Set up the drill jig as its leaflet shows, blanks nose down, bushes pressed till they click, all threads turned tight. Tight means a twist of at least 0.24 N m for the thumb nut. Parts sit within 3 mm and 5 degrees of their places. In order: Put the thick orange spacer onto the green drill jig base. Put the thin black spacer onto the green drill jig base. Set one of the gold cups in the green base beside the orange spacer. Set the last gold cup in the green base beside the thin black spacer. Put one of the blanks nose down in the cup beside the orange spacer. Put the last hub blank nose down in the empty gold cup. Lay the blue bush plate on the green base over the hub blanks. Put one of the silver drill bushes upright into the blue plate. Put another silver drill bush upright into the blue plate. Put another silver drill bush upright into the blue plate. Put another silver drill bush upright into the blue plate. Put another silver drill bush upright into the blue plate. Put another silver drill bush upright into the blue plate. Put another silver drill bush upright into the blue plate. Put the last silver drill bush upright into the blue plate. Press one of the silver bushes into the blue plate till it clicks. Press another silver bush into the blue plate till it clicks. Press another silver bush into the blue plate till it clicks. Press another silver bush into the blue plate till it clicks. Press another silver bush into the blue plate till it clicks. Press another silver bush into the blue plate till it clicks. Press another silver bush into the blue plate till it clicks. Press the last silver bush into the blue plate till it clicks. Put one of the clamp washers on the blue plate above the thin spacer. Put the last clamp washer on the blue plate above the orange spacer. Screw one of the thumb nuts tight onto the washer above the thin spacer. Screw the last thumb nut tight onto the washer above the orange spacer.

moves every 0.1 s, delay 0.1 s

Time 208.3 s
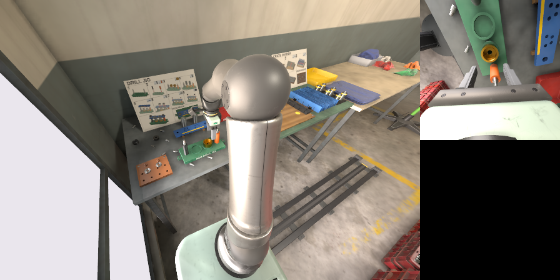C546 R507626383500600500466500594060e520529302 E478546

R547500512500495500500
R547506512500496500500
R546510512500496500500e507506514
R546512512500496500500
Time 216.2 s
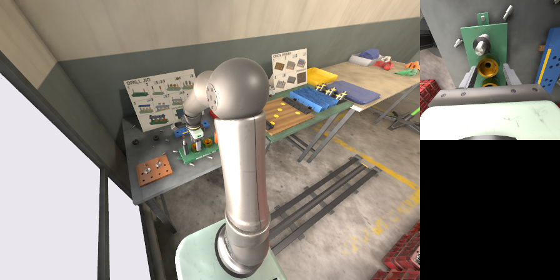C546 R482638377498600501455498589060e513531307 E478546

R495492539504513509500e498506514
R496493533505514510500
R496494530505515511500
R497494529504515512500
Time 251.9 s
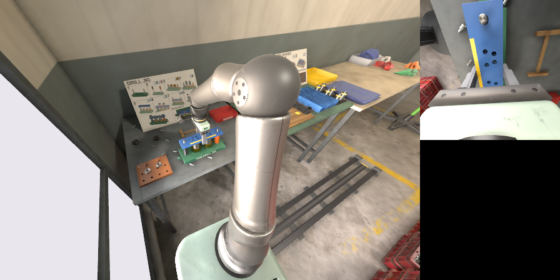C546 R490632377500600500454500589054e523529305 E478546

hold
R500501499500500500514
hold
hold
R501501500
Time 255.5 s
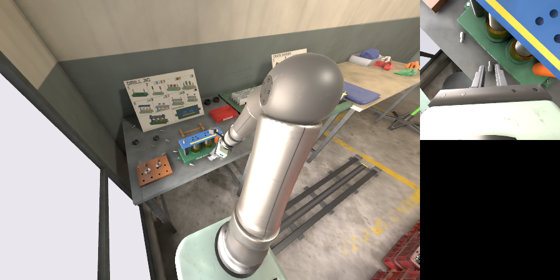C546 R502650362451587511521500598022e533528300 E478546

R500505500
hold
R500501500500500500478
hold
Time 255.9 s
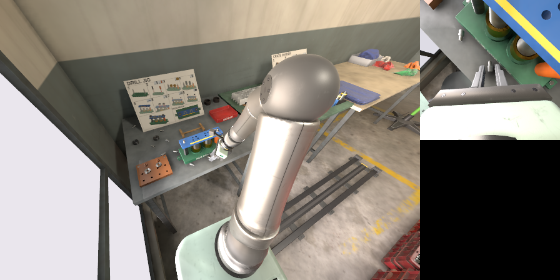C546 R502651362451587511521500598022e534528301 E478546

hold
hold
hold
hold
R500487501500501499500
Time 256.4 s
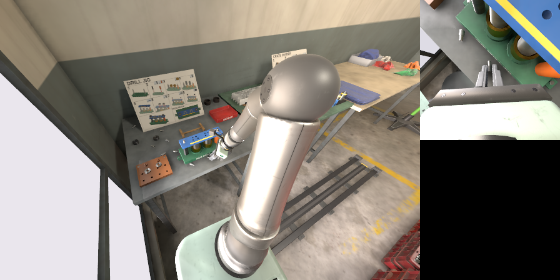C546 R502651362451586510521500598010e534528301 E478546

R500473501499500496500
R499468501497499488500
R500471503495500480500
R500473504494500474500
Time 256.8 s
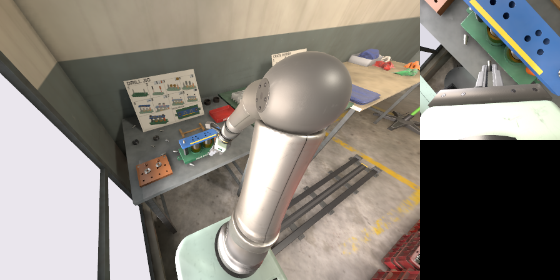C546 R502637363471596506521501598010e528525290 E478546

R501475506493500471500
R501475509493500467500
R501474511493500464500
R500473514492500463500
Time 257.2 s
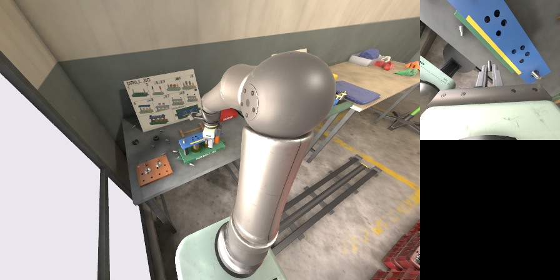C546 R503627366514599497521500598010e522526293 E478546

R499474517492500462500
R499476519492500462500
R498479520492500463500
R498487523492500466500
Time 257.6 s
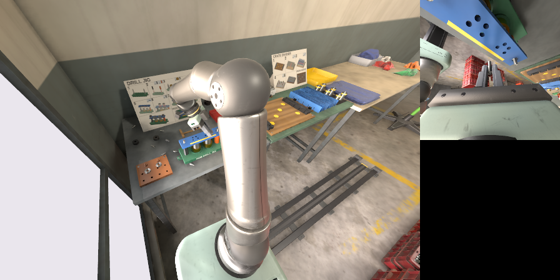C546 R502616374564576486521499598010e510535313 E478546

R497497524493500470500
R498510516494499479500
R499518506497499489500
R501513501
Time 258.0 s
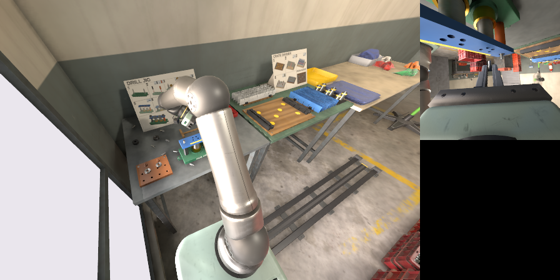C546 R501618381584551482521499598010e499547327 E478546

hold
R500501500
R500501500
hold
hold
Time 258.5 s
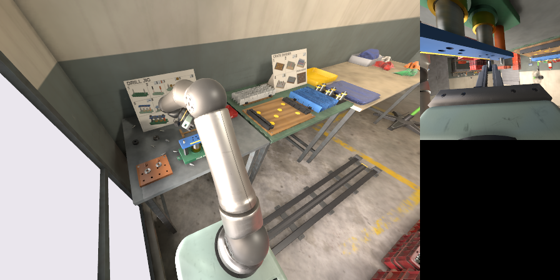C546 R501620381585550482521500598010e499547328 E478546

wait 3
R500503500
R500506501
R500507501
R500506500
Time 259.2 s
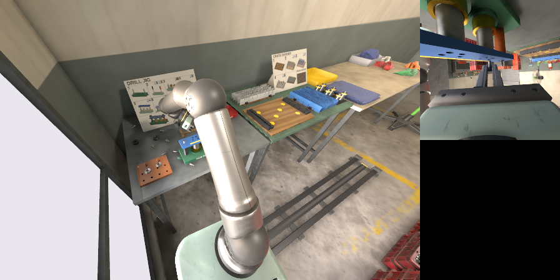C546 R501622381585550482521500598010e498548328 E478546

R500504500
hold
hold
hold
R500502500
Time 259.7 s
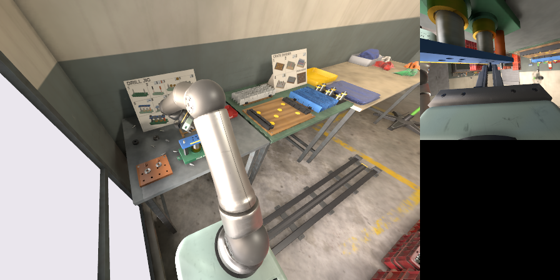C546 R501623381585550482521500598010e498548329 E478546

R500505500
hold
hold
hold
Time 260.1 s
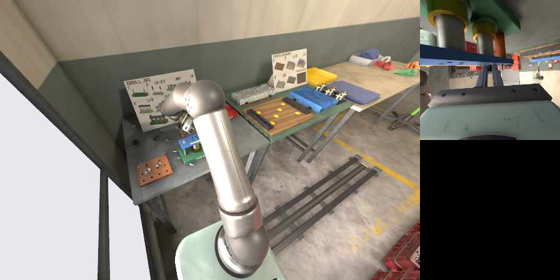C546 R501624381585550482521500598010e498549329 E478546

R500501500500500500510
R500501500500500500508
hold
hold
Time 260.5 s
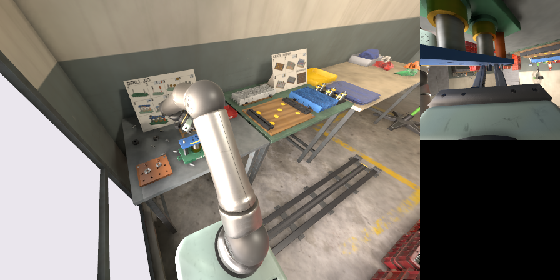C546 R501624381585550482521500598018e498549329 E478546

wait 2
R500485500
R496472500500500502500
R481472499502501506500
R464483500504501510500
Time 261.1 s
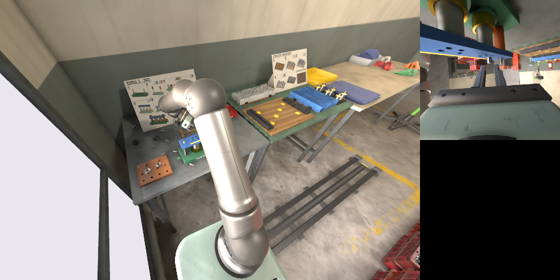C546 R500616381583552482521500598018e499546326 E478546

R461497499506501513500
R465508499507502516500
R468513500507502518500
R469514500507502518504
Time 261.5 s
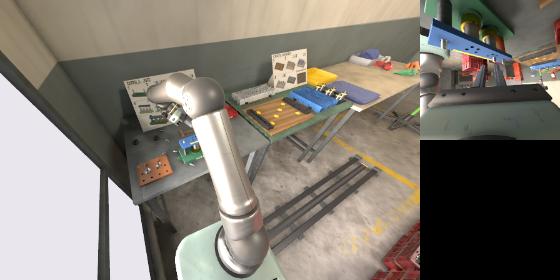C546 R483616381570570486524496597018e498545324 E478546

R470514500507502518500
R470514500507502518500
R470514500507502518500
R470514499506502518500
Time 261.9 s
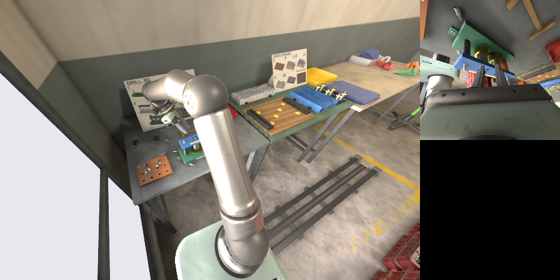C546 R468623381545589494529492595022e500542321 E478546

R470514499506503518500
R471514500506503518500
R470513500506503519500
R470513500506503519500
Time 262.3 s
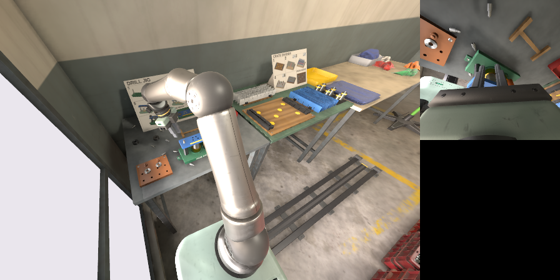C546 R457629381522597500534492594022e502540319 E478546

R470513500505502518500e510497499
R469514500505502518500
R470514500505503519500
R468514499505503519500
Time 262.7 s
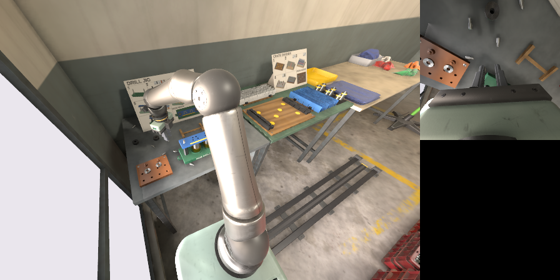C546 R443635381495600507540495592022e505539319 E478546

R464516500505502517500
R460518499504502515500
R465518499502501511500
R475515500501500505500
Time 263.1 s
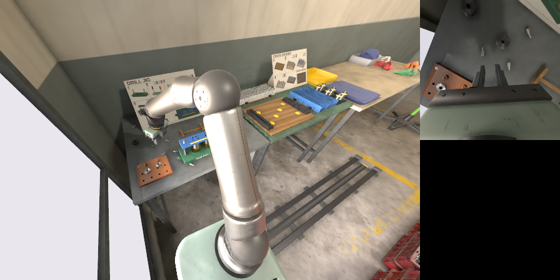C546 R427642380472595514544500590022e503542322 E478546

R487509500501500502500
hold
hold
hold
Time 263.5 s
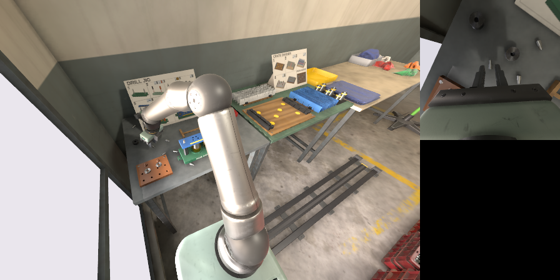C546 R422645380469594515544500590022e501543323 E478546

hold
R500500500
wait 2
R500507500500501500500
R500514500500502500500
R499515501500502500500
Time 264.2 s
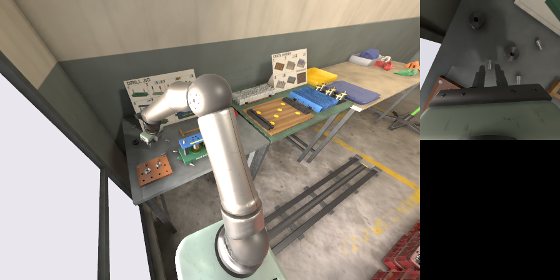C546 R422647380469594515545500589022e500544324 E478546

R499512501
R500508500500501500500
R500504500
R500501500
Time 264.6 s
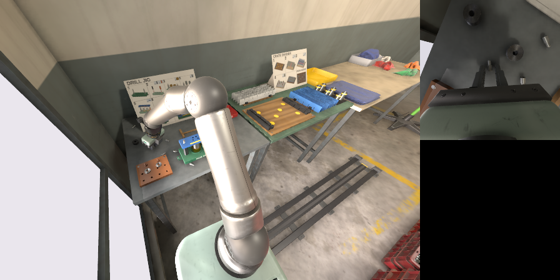C546 R422651381469594516547500588022e499546325 E478546

R500501500
R500501500500500500478
hold
hold
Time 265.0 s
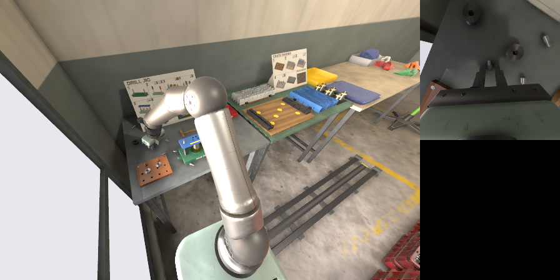C546 R422651381470594516547500588010e499545325 E478546

hold
hold
hold
R502488500500500499500
R508475499500499497500
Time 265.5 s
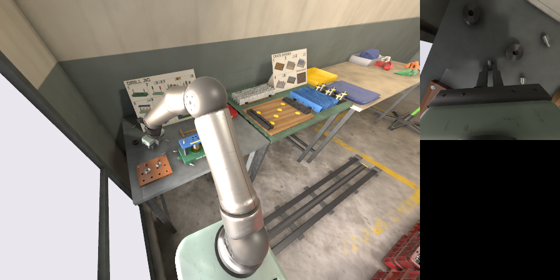C546 R422650380470594516547500588010e499545324 E478546

R521470498502495489500
R533473498504492480500
R537477497505490473500
R537480498505488468500
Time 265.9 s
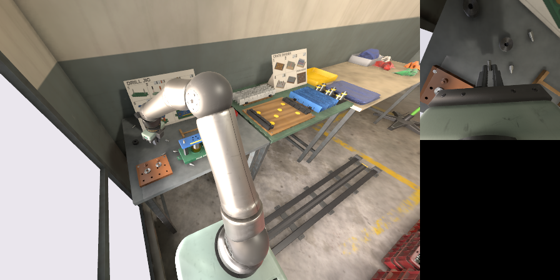C546 R433639380488598518538487592010e500539316 E478546

R536482499503487466500
R537482498502488466500
R537482498500488466500
R536482497498489466500
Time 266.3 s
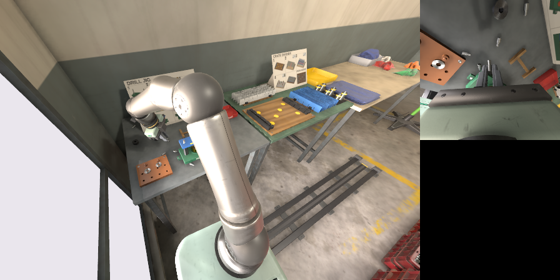C546 R449631379532592524509472596010e493540313 E478546

R536483498497490465500
R536483497496491465500
R536482497494492465500
R537482497493493466500
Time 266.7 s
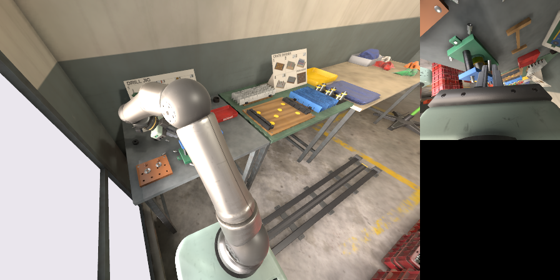C546 R465623378569567527481480596010e487543313 E478546

R538483498494495470500
R539486497495496476500
R529497498496498485500
R517508499
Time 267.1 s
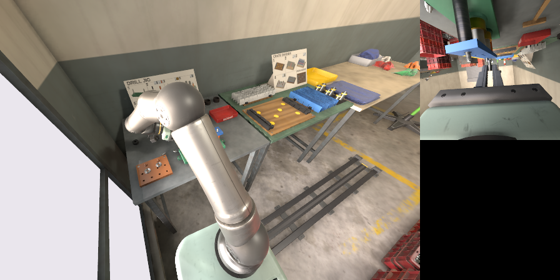C546 R481617377588537529469499595010e486543313 E478546

R507509499500500498500
hold
R500501500
hold
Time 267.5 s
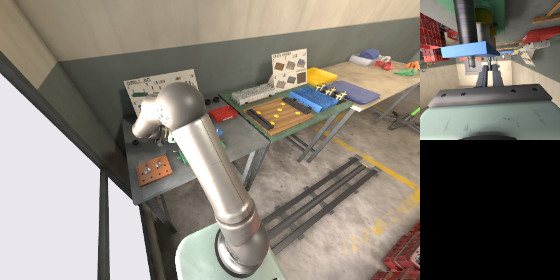C546 R484619376590534529469500595010e486544314 E478546

hold
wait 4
R500502500
R500505500
R500506500
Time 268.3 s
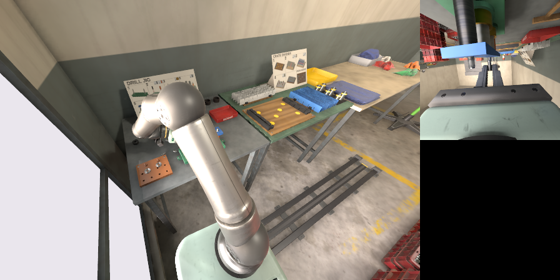C546 R484620376589534529469500595010e486544314 E478546

R500506500
hold
hold
R500500500
